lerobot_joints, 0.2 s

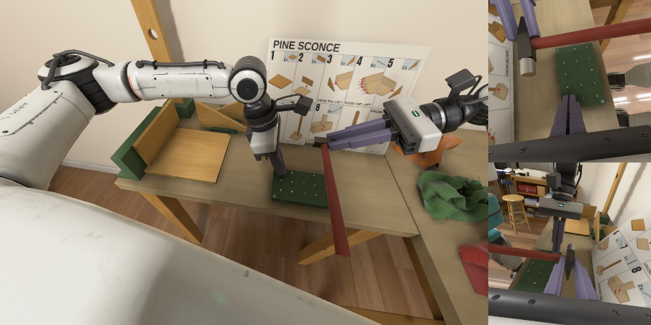R joints 68 42 -59 79 -53 79 -70, 498 -84 120, -17 85 -50, 98 19 0, 20. L joints 87 35 -86 110 90 -71 -6, 429 21 39, 6 -37 -93, -99 -16 0, 2. Torso joints 294. Base. Head 20 52. Camera 141 26 415, 58 21 -79, 34 -94 0
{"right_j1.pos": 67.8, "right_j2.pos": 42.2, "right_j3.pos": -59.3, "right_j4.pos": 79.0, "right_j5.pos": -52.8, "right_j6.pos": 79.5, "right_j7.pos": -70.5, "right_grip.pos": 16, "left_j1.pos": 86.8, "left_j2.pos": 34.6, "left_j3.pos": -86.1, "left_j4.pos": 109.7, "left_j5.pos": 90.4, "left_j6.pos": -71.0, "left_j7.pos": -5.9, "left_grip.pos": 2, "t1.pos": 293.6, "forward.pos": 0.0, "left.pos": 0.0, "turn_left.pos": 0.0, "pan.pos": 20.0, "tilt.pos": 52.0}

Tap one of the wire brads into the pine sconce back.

{"right_j1.pos": 67.9, "right_j2.pos": 42.2, "right_j3.pos": -59.3, "right_j4.pos": 78.7, "right_j5.pos": -52.5, "right_j6.pos": 79.7, "right_j7.pos": -70.3, "right_grip.pos": 0, "left_j1.pos": 88.8, "left_j2.pos": 34.4, "left_j3.pos": -84.5, "left_j4.pos": 109.2, "left_j5.pos": 92.9, "left_j6.pos": -73.4, "left_j7.pos": -6.1, "left_grip.pos": 0, "t1.pos": 293.6, "forward.pos": 0.0, "left.pos": 0.0, "turn_left.pos": 0.0, "pan.pos": 19.9, "tilt.pos": 52.0}
